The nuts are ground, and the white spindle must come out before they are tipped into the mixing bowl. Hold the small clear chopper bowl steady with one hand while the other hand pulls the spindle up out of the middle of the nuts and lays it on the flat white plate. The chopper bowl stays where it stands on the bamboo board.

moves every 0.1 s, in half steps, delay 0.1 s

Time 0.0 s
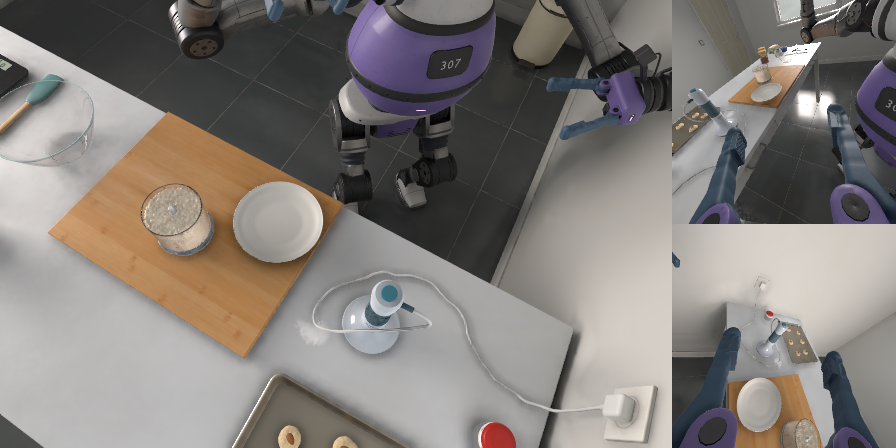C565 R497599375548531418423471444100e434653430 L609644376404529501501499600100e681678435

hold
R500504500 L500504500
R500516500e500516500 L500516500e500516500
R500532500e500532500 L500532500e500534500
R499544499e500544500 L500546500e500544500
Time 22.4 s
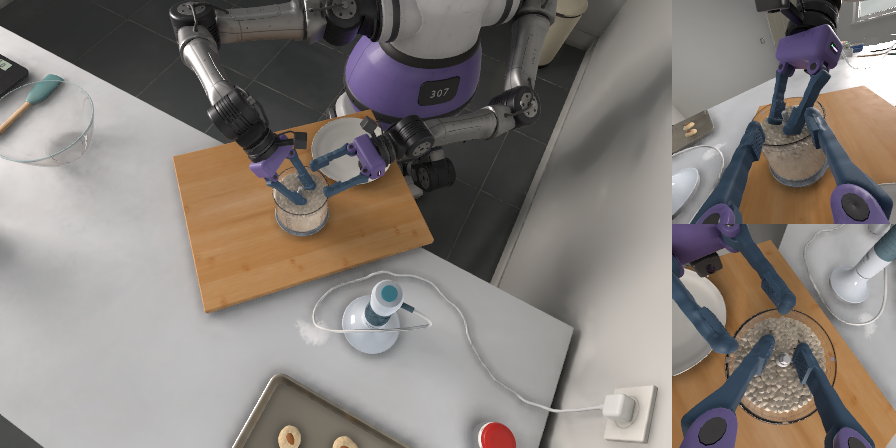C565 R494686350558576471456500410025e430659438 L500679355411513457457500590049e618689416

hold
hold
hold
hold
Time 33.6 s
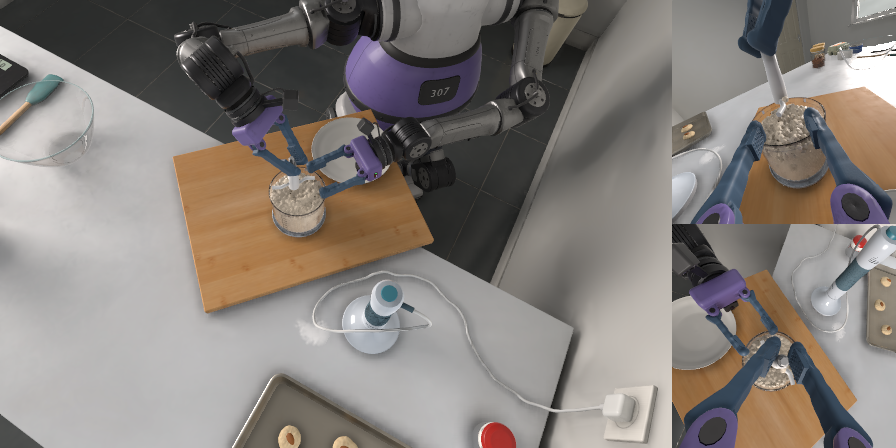C565 R491658348557577472456500410011e435663425 L498679355410513458458500591049e619681414

R499492499
R499498499
hold
hold
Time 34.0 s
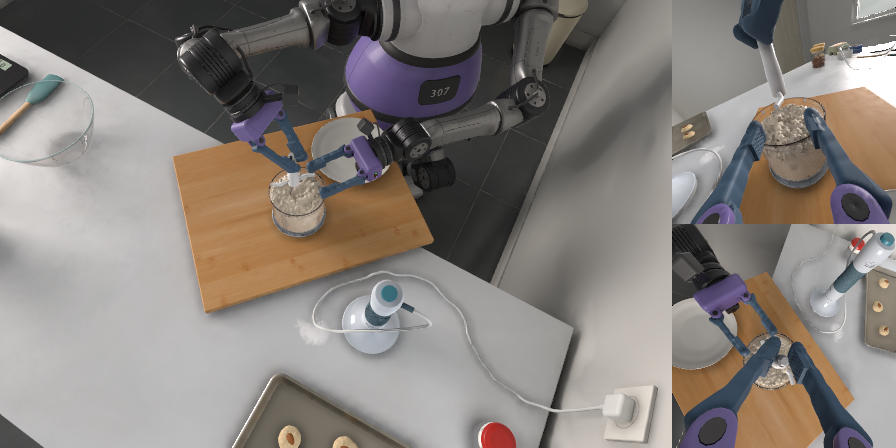C565 R491656348557577472456500410011e436663423 L498679355410513458458500591049e619681414

hold
hold
hold
R499504496
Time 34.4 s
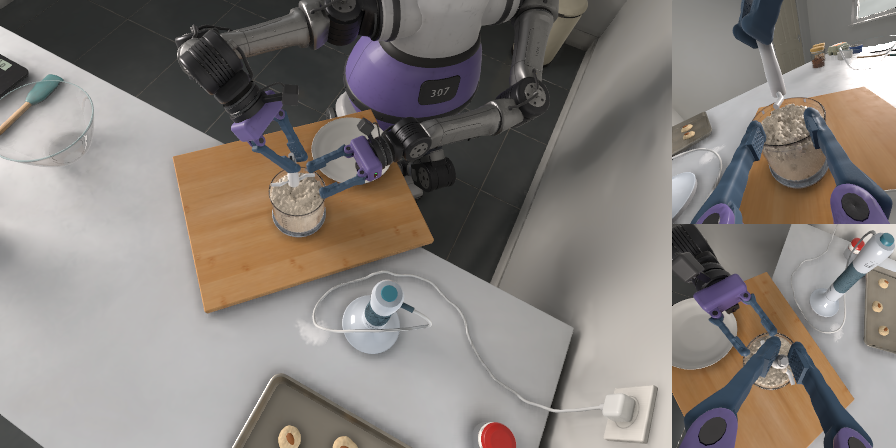C565 R491656348557577472456500410011e436663423 L498679355410513458458500591049e619681414

hold
hold
hold
hold
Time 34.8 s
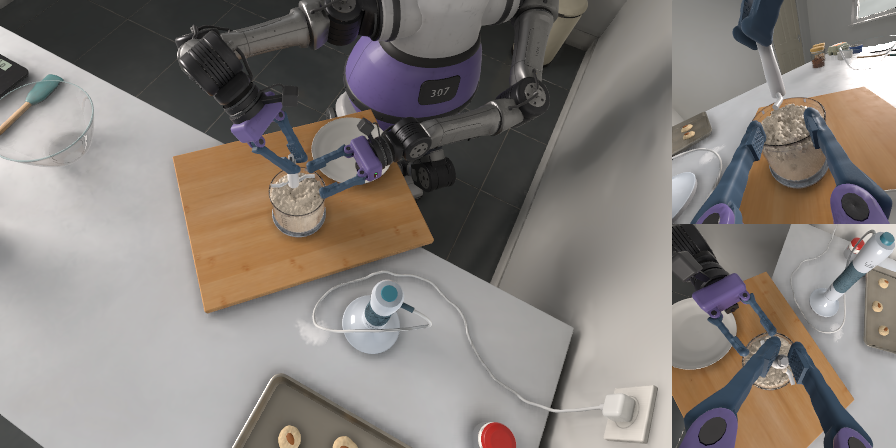C565 R491656348557577472456500410011e436663423 L498679355410513458458500591049e619681414

hold
hold
hold
hold
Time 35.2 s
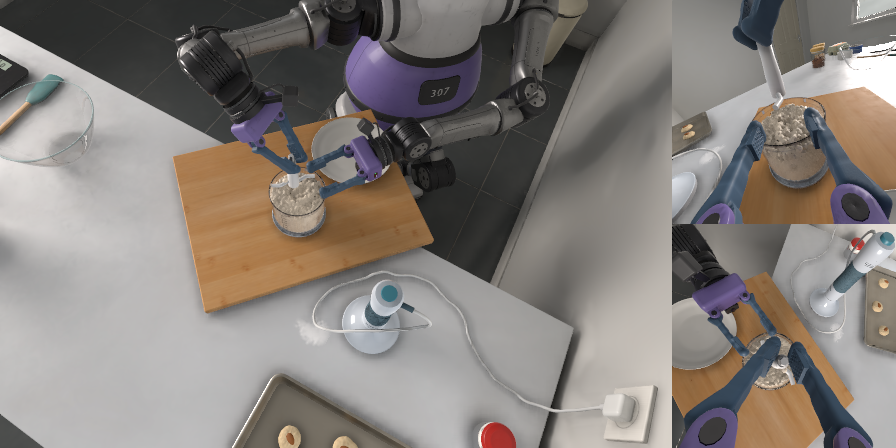C565 R491656348557577472456500410011e436663423 L498679355410513458458500591049e619681414

hold
hold
hold
hold
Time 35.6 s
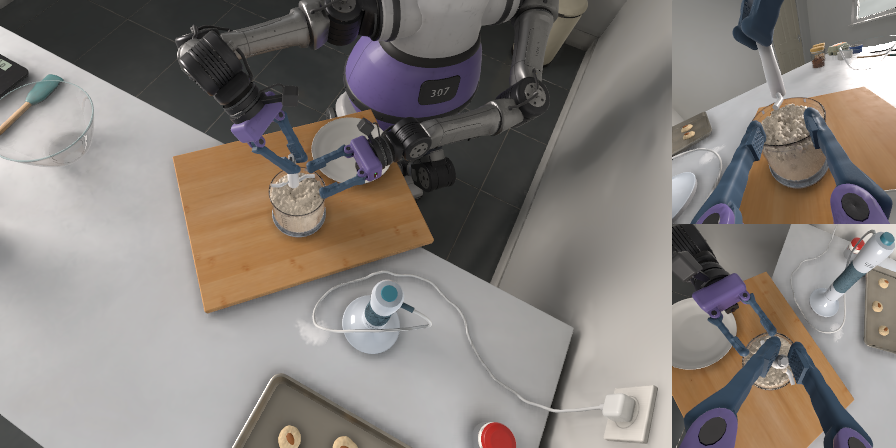C565 R491656348557577472456500410011e436663423 L498679355410513458458500591049e619681414

hold
hold
hold
hold
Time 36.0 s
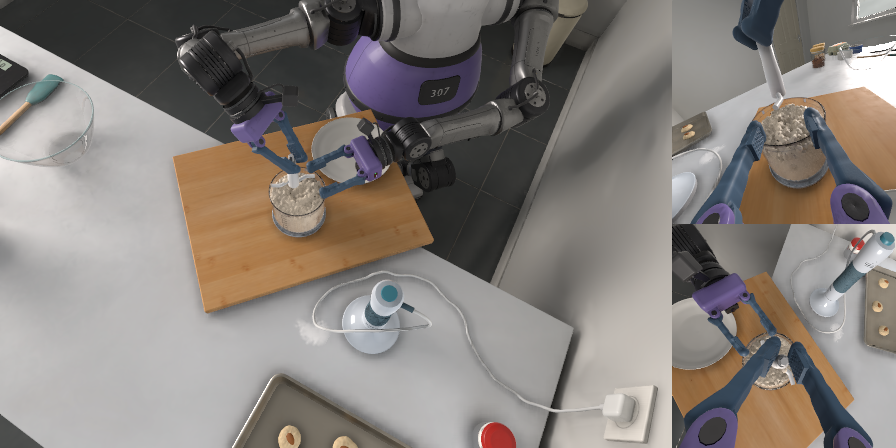C565 R491656348557577472456500410011e436663423 L498679355410513458458500591049e619681414

hold
hold
hold
hold
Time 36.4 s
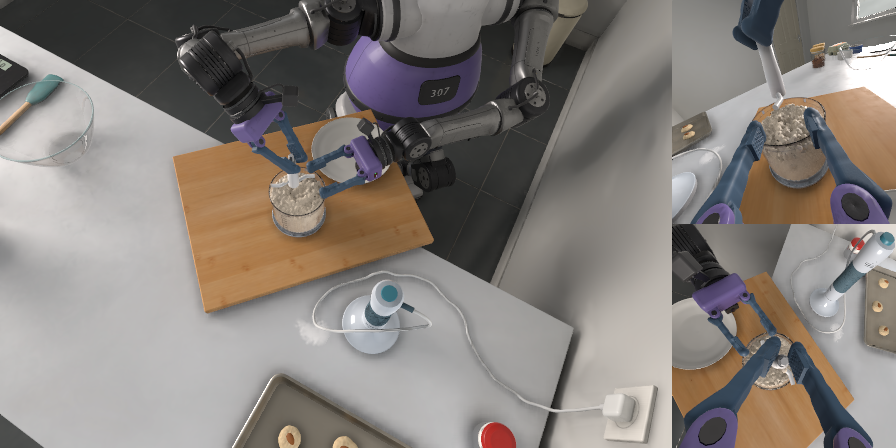C565 R491656348557577472456500410011e436663423 L498679355410513458458500591049e619681414

hold
hold
hold
hold
